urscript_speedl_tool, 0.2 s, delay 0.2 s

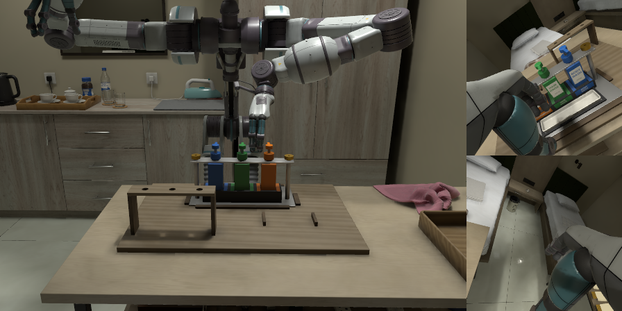R -532 13 1273, 0 100 0, -44 0 -90, 119, tips 21 -14 152, 30 130 154, 6 130 155. L 76 380 1282, -3 100 -8, 5 8 100, 50, tips 21 -23 153, 34 -93 155, 9 -94 154. Base. Camera 535, 0 31 95, 100 0 0

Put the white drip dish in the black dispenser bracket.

halt
